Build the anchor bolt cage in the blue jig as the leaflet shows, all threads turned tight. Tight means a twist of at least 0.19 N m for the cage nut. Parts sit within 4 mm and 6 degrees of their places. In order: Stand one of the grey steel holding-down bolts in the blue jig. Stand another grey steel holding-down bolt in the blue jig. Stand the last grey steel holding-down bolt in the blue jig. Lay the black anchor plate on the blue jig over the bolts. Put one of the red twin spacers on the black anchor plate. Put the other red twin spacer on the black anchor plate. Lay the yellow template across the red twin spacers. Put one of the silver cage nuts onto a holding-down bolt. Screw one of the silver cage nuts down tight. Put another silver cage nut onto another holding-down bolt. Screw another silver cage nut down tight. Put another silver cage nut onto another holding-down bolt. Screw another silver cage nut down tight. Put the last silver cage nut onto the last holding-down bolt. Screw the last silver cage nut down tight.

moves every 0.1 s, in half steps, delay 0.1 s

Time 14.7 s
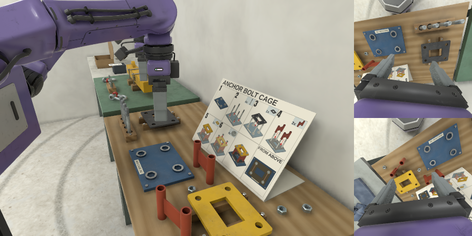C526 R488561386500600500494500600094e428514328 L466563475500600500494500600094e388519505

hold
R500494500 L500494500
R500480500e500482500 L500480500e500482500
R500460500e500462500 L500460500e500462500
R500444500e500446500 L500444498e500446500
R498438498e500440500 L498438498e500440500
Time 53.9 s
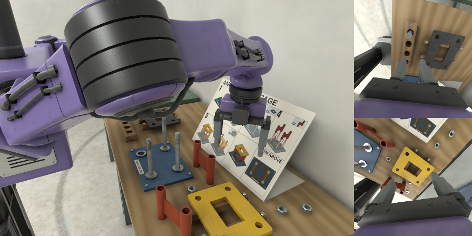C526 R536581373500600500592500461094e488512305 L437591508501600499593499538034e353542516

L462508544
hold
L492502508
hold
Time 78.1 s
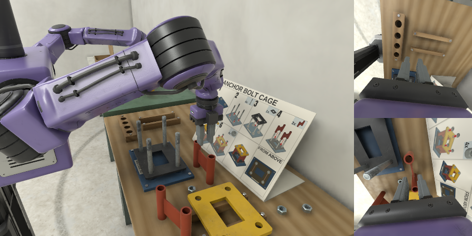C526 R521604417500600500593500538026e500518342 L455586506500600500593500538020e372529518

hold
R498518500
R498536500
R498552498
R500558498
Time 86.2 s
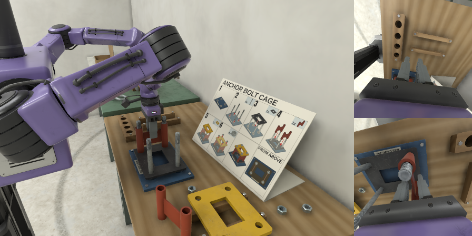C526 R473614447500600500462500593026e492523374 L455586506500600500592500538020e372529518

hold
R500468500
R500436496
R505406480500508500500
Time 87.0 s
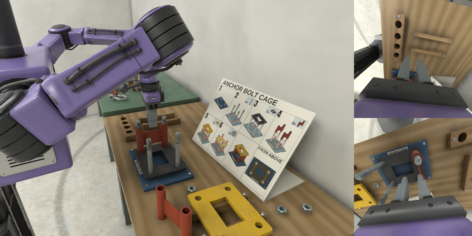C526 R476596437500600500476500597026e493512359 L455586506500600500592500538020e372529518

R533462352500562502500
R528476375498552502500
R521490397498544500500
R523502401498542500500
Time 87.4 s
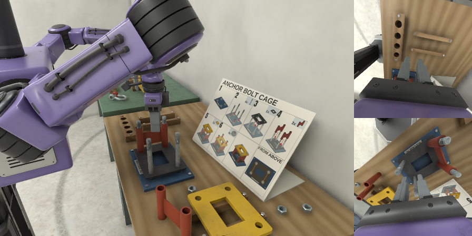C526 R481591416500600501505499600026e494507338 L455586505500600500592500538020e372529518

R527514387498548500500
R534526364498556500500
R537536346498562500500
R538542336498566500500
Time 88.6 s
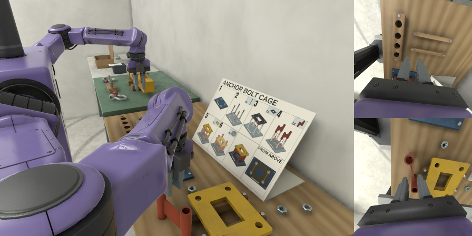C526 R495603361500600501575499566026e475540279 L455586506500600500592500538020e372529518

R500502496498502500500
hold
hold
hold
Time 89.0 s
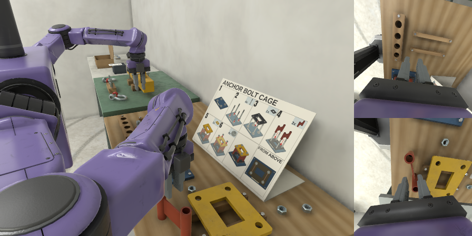C526 R495604360500600500576500565026e475541279 L455586506500600500592500538020e372529518

hold
hold
R500518502
R498536502
R498552502
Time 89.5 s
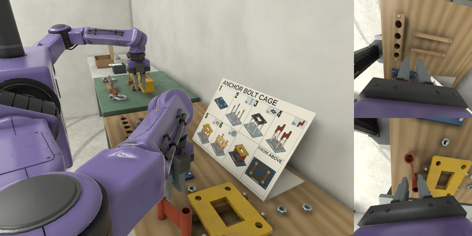C526 R495606360500600500576500565026e475540279 L455586506500600500592500538020e372529518

R498558502
R500560502
R500560500
R498554500
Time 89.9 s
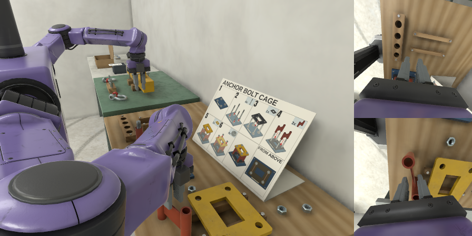C526 R495615361500600500576500565026e478538281 L455586506500600500592500538020e372529518

R498546500
R498530500
R500516500
hold
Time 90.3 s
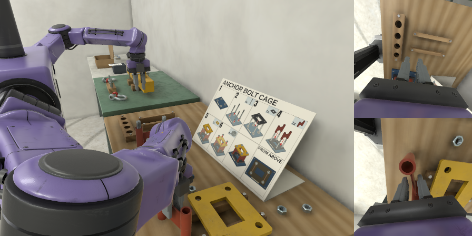C526 R495621361500600500576500565026e480537283 L455586506500600500592500538020e372529518

hold
hold
R500500500500500500474
hold
hold
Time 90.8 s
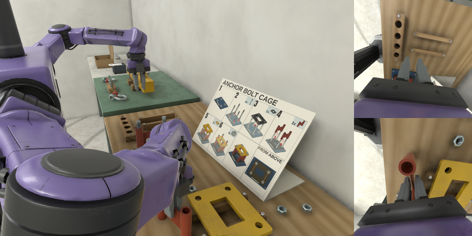C526 R495621361500600500576500565003e480537283 L455586506500600500592500538020e372529518

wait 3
R500468504
R499436512500506500500
R496398538500536500500
R489376571500570500500
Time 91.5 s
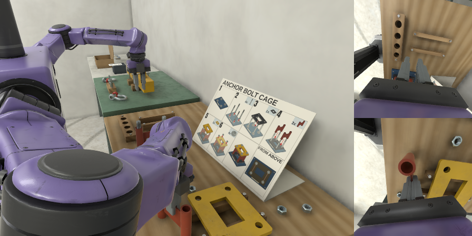C526 R495616361500600500577500564004e479536283 L455586506500600500592500538020e372529518

R485370601500602500500
R482372621500618500500
R480378631500628500500
R478380633500630500500
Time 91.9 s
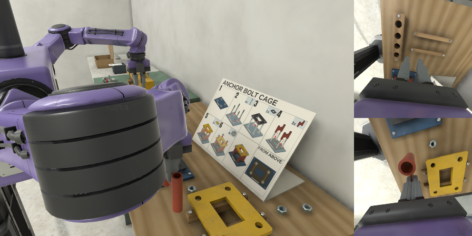C526 R493597376500600500599500517004e487519297 L455586506500600500592500538020e372529518

R476384635502632500500
R477392637502632500500
R477418639502636500500
R478450635502634500500
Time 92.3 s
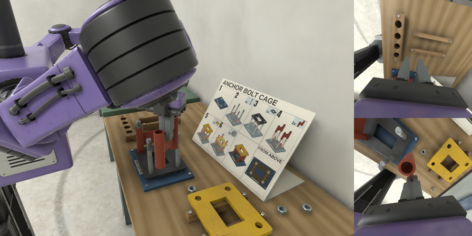C526 R490580396500600500585500448004e491507317 L455586506500600500592500538020e372529518

R481484613500610500500
R486504583502580500500
R492510548502546500500
R495506522502524500500
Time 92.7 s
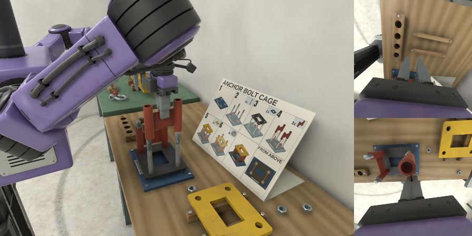C526 R487577413500600500544500410004e492505332 L455586506500600500592500538020e372529518

hold
hold
hold
hold
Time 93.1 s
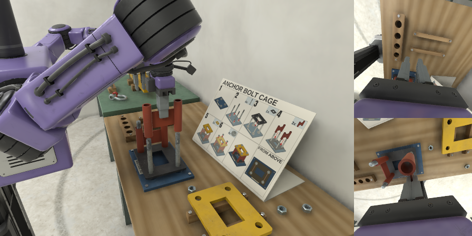C526 R487578415500600500537500407004e493505333 L455586506500600500592500538020e372529518

hold
hold
hold
R498500498
R498504498
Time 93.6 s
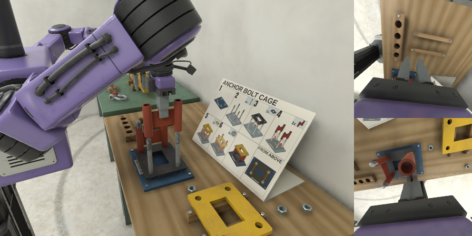C526 R487578415500600500537500407004e493505333 L455586506500600500592500538020e372529518

R498508498500498500500
R498510498
R498510498
R498510498
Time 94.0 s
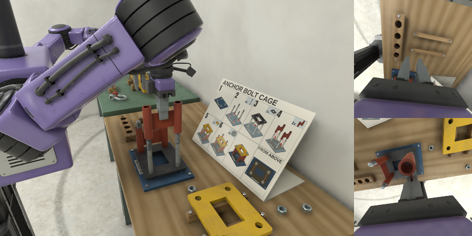C526 R487580415499600500538500408004e493505333 L455586506500600500592500538020e372529518

R498510498
R498510500
R500510500
R500510500
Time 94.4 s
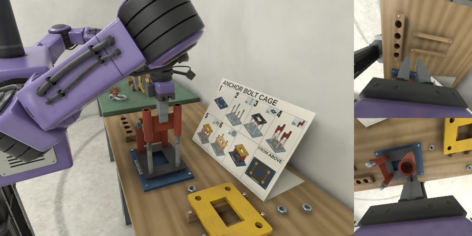C526 R487582415499600500538500408004e494506334 L455586506500600500592500538020e372529518

hold
hold
hold
hold
hold
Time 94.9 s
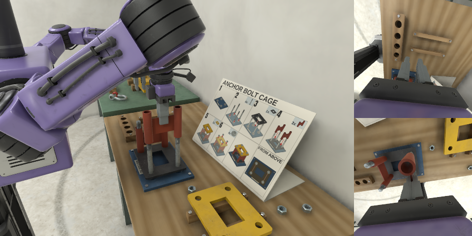C526 R487583415499600500538500408004e494507334 L455586506500600500592500538020e372529518

hold
R498520500
R498544500
R498568498
R500576500
R500582498
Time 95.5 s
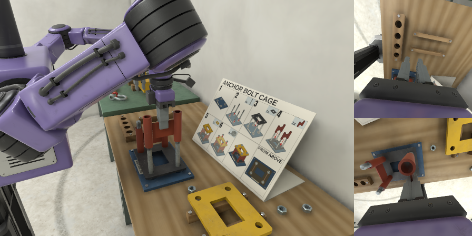C526 R487591415500600500538500408004e496510336 L455586506500600500592500538020e372529518

R498582500
R498582498
R498578500
R498562498
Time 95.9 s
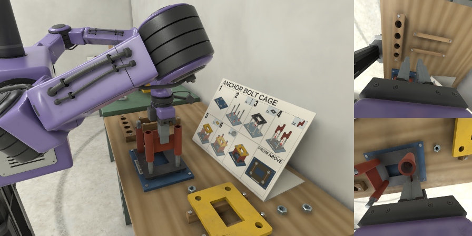C526 R487604415499600500538500408004e499516339 L455586506500600500592500538020e372529518

R498546498
R498530500
R498520500
R498512500
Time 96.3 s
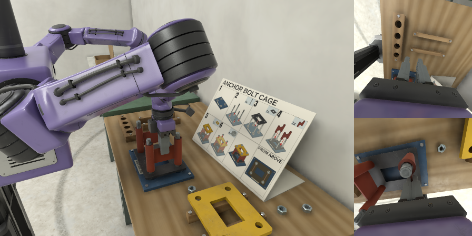C526 R487612415500600500538500408004e500519342 L455586506500600500592500538020e372529518

hold
hold
hold
R500502498500500500522
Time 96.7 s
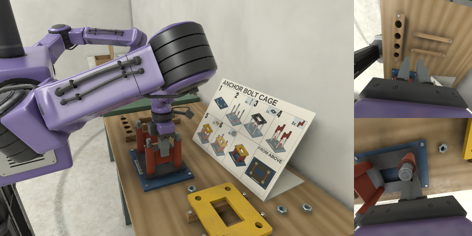C526 R486614415500600500538500408004e500519342 L455586506500600500592500538020e372529518

hold
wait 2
R500500500
hold
hold
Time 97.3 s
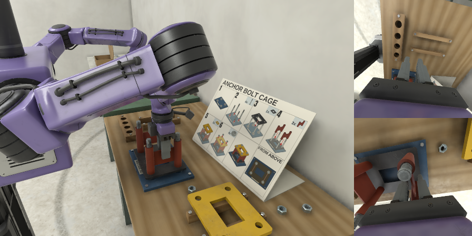C526 R487614415500600500538500408026e500519342 L455586506500600500592500538020e372529518

R502472498
R504448492500498500500
R515436475500484500500
R524444457500468500500
R533466442500454500500
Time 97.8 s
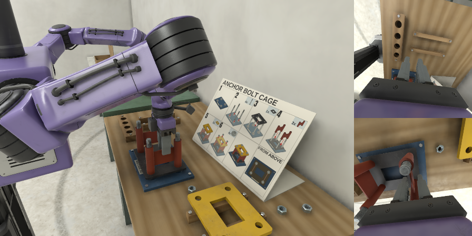C526 R488607413500600500542500409026e499516336 L455586506500600500592500538020e372529518

R539484434500444500540
R550502416498428500500
R561514397498412500500
R572522378498398500500
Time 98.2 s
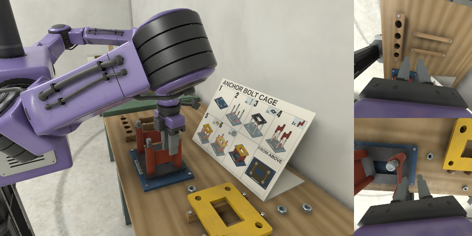C526 R494604402500600500568500427026e497515323 L455586506500600500592500538020e372529518

R576528368500392500500
R580530364500388500500
R578532364500388500500
R576532368500390500500
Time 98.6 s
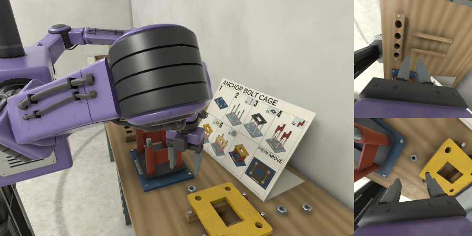C526 R507608382500600501597501476066e492520304 L455586506500600500592500538020e372529518

R570530378498398498500
R557524403498418498500
R541518430498442498500
R524510459498466500500
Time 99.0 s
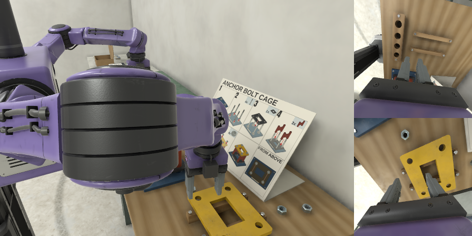C526 R517613364500600501596500527066e486525293 L455586506500600500592500538020e372529518

R513504479
hold
hold
hold
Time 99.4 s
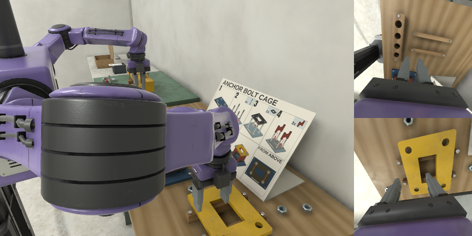C526 R519614360499600500593501537066e485526291 L455586506500600500592500538020e372529518

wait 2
R500518500
R498536500
R498552500
R498558500
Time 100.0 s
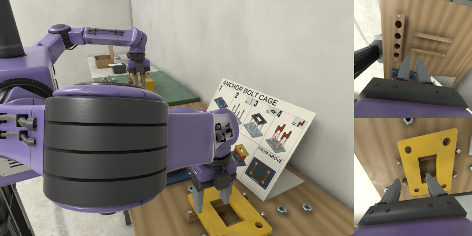C526 R519616360499600500593501537066e485526292 L455586506500600500592500538020e372529518

R500560500
R498558500
R498554500
R498546500
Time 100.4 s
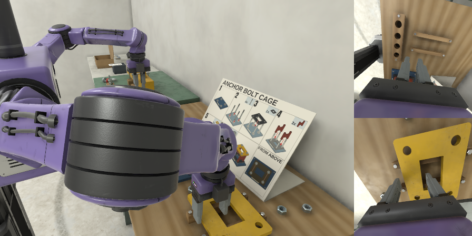C526 R519626360499600500593501537066e489529295 L455586506500600500592500538020e372529518

R500532500
hold
hold
hold
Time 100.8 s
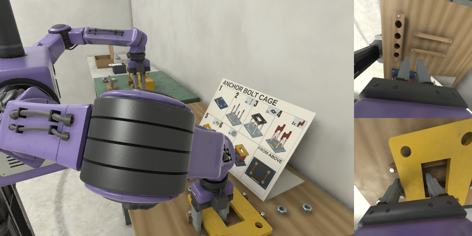C526 R519631360499600500593501537066e490530297 L455586506500600500592500538020e372529518

hold
R500500500500500500460
R500500500500500500460
R500500500500500500460
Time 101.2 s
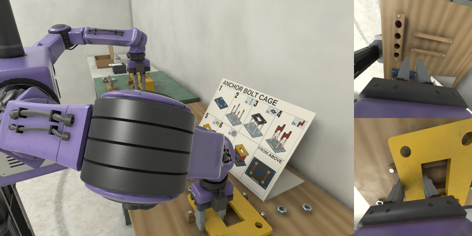C526 R519631360499600500593501537047e490530297 L455586506500600500592500538020e372529518

R500500500500500500490
R500500500500500500490
R500500500500500500490
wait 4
R498468502
R494436508
R479402529
R459384554
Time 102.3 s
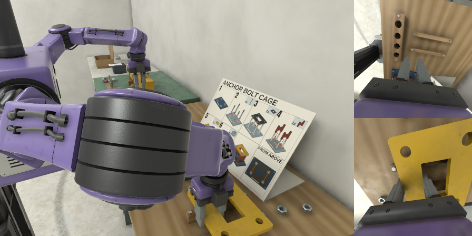C526 R518624362499600500593501537047e488528295 L455586506500600500592500538020e372529518

R440380579
R426382596
R419390604
R415396608
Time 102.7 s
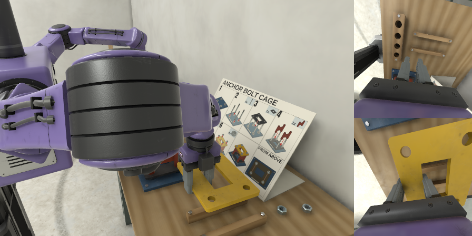C526 R508606375500600500593500537047e488519300 L455586506500600500592500538020e372529518

R413410612
R413428612
R423452598
R436472583
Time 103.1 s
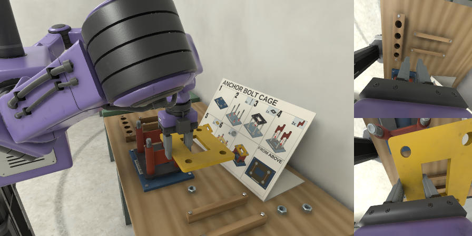C526 R495593392500600499593501537047e491510313 L455586506500600500592500538020e372529518

R440484579
R436492585
R421494606
R410496620
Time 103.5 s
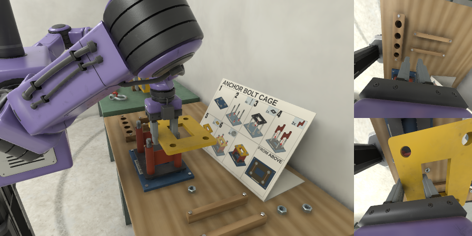C526 R485591404500600499593501537047e493506327 L455586505500600500592500538020e372529518

R404500629
R410504620e488494635
R428518590
R453530558
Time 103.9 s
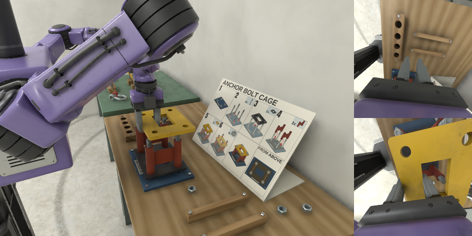C526 R472592423500600499593501537047e492505348 L455586506500600500592500538020e372529518

R475530529
hold
hold
hold
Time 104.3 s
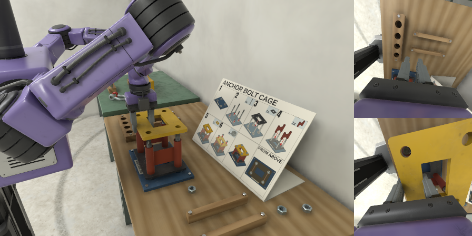C526 R469595426499600500593501537047e492506353 L455586506500600500592500538020e372529518

hold
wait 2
R500502500
R498506498
R498510498
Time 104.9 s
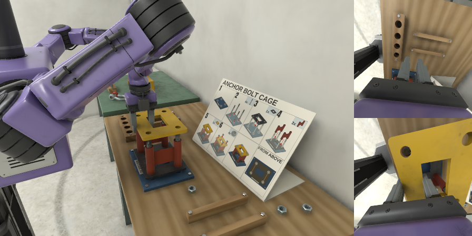C526 R468596426499600500593501537047e492507353 L455586506500600500592500538020e372529518

R498512498
R500512500
R500512500
R500514500
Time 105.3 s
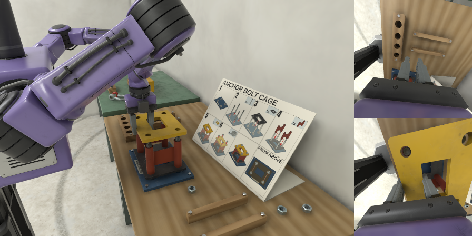C526 R468598426499600500593501537047e492508354 L455586506500600500592500538020e372529518

R500514500
R500514500
R500514500502500498500
R500512500
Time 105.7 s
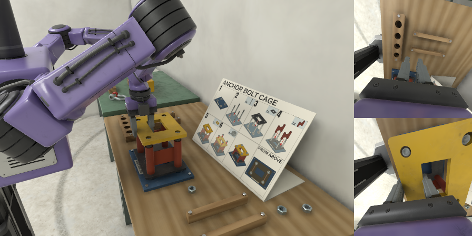C526 R468600426499600500593501537047e493508355 L455586506500600500592500538020e372529518

R500514498
R500512498
R500514498
R500514500
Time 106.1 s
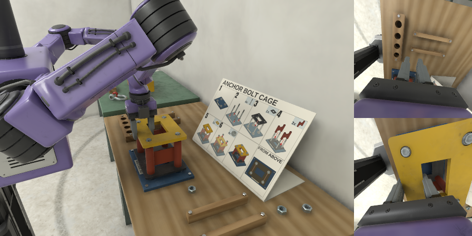C526 R468603426500600500593500537047e493509355 L455586506500600500592500538020e372529518

R500514500
R500514500
R500512500
R500510500
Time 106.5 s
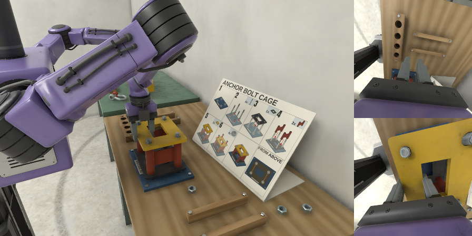C526 R468605426500600500593500537047e493510356 L455586506500600500592500538020e372529518

hold
hold
R500500500
hold
hold
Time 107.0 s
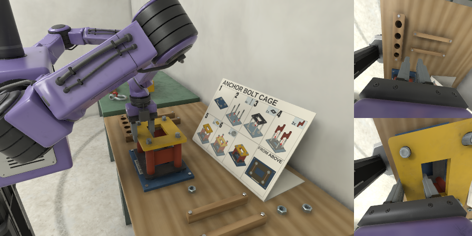C526 R468605426500600500593500537047e494510356 L455586506500600500592500538020e372529518

hold
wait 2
R500500500500500500519
hold
hold
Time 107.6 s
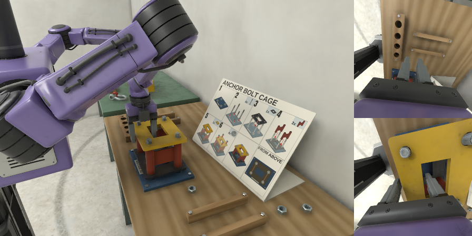C526 R468605426500600500593500537066e493510356 L455586506500600500592500538020e372529518

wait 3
R500472498
R502444498
R510418492500494500500
R523412481500480500500
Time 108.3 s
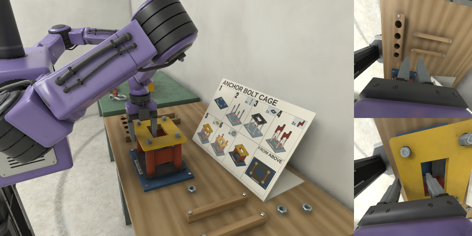C526 R469600426500600500593500537066e493508353 L455586506500600500592500538020e372529518

R548432462500446500500
R573458442498412500472
R593484427498382500500
R602498421498368500500
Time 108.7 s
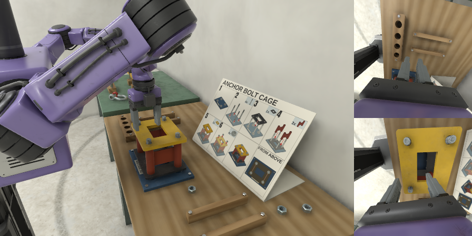C526 R476590420500600500578500563049e493506341 L455586506500600500592500538020e372529518

R606504417500360500500
R606508417500358500500
R604522417500360498500
R598540421500368498500
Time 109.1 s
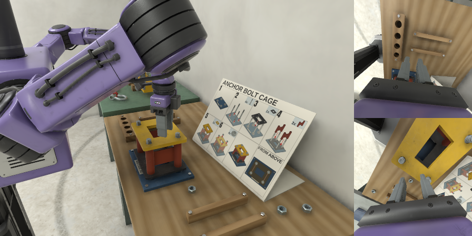C526 R493590408499600501515500599038e495510326 L455586506500600500592500538020e372529518

R585576434498396498500
R568608447498428498500
R546632464498454498500
R531636474500468500500
